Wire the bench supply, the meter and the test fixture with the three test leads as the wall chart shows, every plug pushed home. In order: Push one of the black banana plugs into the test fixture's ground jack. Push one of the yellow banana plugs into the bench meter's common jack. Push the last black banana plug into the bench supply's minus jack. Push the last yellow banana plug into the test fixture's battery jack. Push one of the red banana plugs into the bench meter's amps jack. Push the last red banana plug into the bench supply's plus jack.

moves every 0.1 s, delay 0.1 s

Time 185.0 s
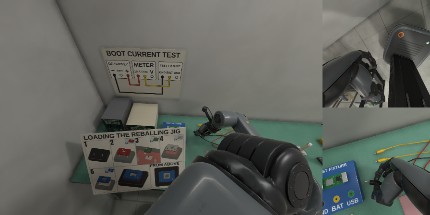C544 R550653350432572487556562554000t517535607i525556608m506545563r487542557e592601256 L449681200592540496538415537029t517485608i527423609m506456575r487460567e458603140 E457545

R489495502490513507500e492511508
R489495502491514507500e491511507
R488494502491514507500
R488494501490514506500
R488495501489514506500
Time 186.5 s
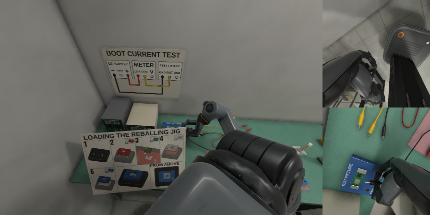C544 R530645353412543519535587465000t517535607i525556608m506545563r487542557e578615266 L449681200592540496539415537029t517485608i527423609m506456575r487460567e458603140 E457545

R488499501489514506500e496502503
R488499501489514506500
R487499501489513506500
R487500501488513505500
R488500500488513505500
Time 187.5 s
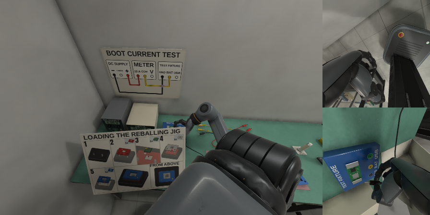C544 R516644355420540544489563423000t517535607i525556608m506545563r487542557e571619268 L449681200592540496539415537029t517485608i527423609m506456575r487460567e458603140 E457545

R490500500487512506500e494502500
R491500500487512505500e501499501
R491500500487511505500
R491500500486510505500e496502501
R491500501486510505500e502499502
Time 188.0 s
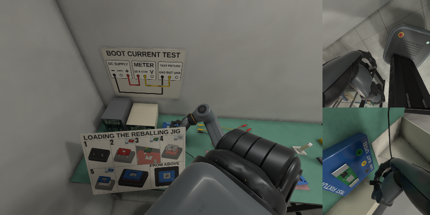C544 R511644355426544551465540415000t517535607i525556608m506545563r487542557e568620269 L449681200592540496539415537029t517485608i527423609m506456575r487460567e458603140 E457545

R492500500486510506500e501500501
R494501500486510506500
R494501500485510506500
R494501500485510505500e502499501
R494501500485509505500e504498500
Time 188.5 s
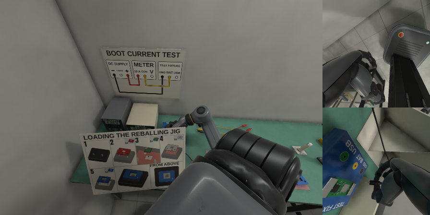C544 R507645355431551551446512416000t517535607i525556608m506545563r487542557e566621269 L449681200592540496538415537029t517485608i527423609m506456575r487460567e458603140 E457545

R496501499485509506500
R496501499485509506500
R497502499486508506500e499500499
R498503499488506505500e506498499
R500502498491505504500
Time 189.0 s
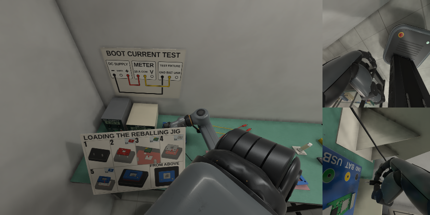C544 R505646355434559547433482428000t517535607i525556608m506545563r487542557e566621269 L449681200592540496538415537029t517485608i527423609m506456575r487460567e458603140 E457545

R500501499495503502500
hold
hold
hold
R497503499501500496500
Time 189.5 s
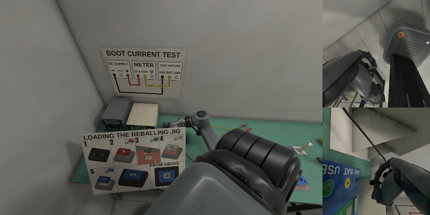C544 R505647354434560545431474433000t517535607i525556608m506545563r487542557e567621269 L449681200592540496538415537029t517485608i527423609m506456575r487460567e458603140 E457545

R494505498503501491500
R492507498503501489500
R492508498503501490500
R495508499502501493500
R498507499
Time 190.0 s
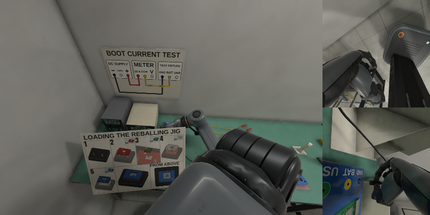C544 R502650354444567548427487433000t517535607i525556608m506545563r487542557e568620268 L449681200592540496538415537029t517485608i527423609m506456575r487460567e458603140 E457545

R499504500
hold
hold
hold
R500502500499500500500
R501504500498501501500
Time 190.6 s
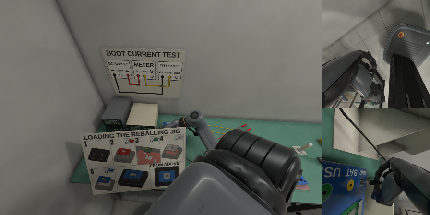C544 R501652354446568549427489433000t517535607i525556608m506545563r487542557e568620268 L449681200592540496538415537029t517485608i527423609m506456575r487460567e458603140 E457545

R501504500
hold
R501501499
R503500499
R505500499
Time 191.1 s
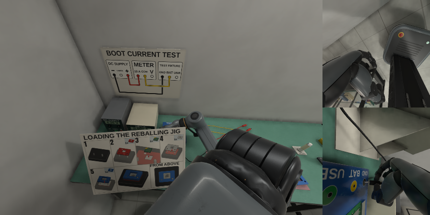C544 R502654354445569548426487434000t517535607i525556608m506545563r487542557e568620268 L449681200592540496538415537029t517485608i527423609m506456575r487460567e458603140 E457545

R505500499
R505500499498501504500
R506500499497501508500
R506500498496501509500e501499497
R507501498496502509500e506497498
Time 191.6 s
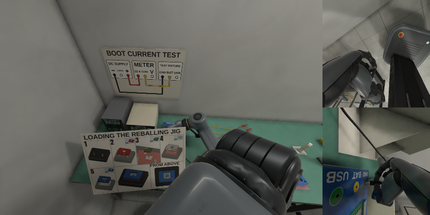C544 R504653353442566547427482435000t516535607i525556608m506545563r487542557e568620267 L449681200592540496538415537029t517485608i527423609m506456575r487460567e458603140 E457545

R507502499496502509500e503498498
R506503499496502509500
R503503499498501506500
Rt503507497i500493497r500501499
hold
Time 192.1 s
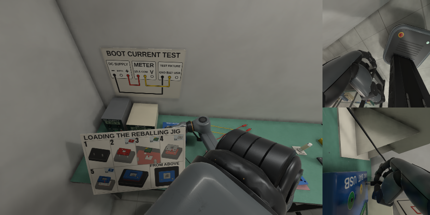C544 R507653353433559545429467438000t515535607i525556608m506545563r487542557e568620266 L449681200592540496538415537029t517485608i527423609m506456575r487460567e458603141 E457545

hold
hold
R500499500499500499500
R500497500498500497500
R497497501497501492500t503506497i500494497
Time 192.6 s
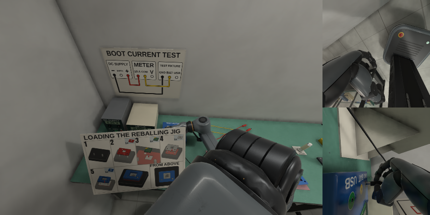C544 R507653352434560545429467439000t515535607i525556609m506545563r486543556e568620266 L449681200592540496538415537029t517485608i527423609m506456575r487460567e458603140 E457545

R494498501496501486500t502504498i500496498
R492499502495500483500t502503499i500497499m500500501r500499501
R492500502495500483500m500499502r500499502
R492500503495501483500t502504498
R493499503495501483500i500496498
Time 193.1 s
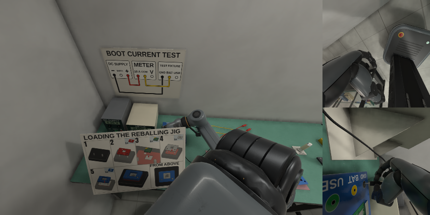C544 R504653353451578540422481441000t516534608i525556609m506545564r487542557e574618271 L449681200592540496538415537029t517485608i527423609m506456575r487460567e458603140 E457545

R494499502496501485500t502505498
R494500502497501488500t502506498i500495497
R497500502498500493500m500501499r500500499
Rr500501499
R500500499m500501498
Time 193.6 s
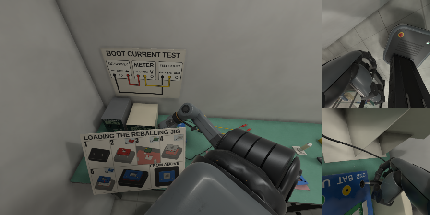C544 R502653354472590535418497443000t516535608i525556609m506544565r487542558e577615281 L449681200592540496538415537029t517485608i527423609m506456575r487460567e458603140 E457545

hold
hold
hold
R499500500501498499500
R499499500502495498500
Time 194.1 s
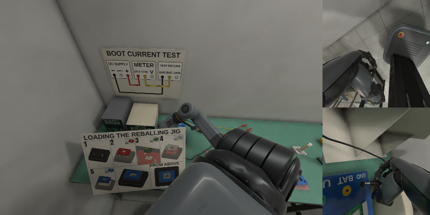C544 R502653354472590534418497442000t516535608i525556609m506545563r486543557e577615281 L449681200592540496538415537029t517485608i527423609m506456575r487460567e458603140 E457545

R498499500503493497500
R498500499503494497500
R499501499502496498500
R500503499
R500503500
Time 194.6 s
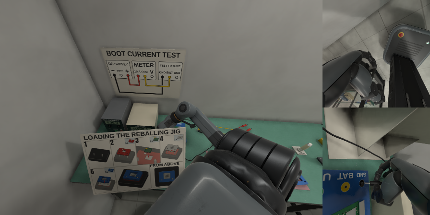C544 R501653354473589536424503435000t516535608i525556609m506545563r486543557e577614284 L449681200592540496538415537029t517485608i527423609m506456575r487460567e458603140 E457545

R501503500
R502502500
R504501499
R505500499
R505500499e500501495
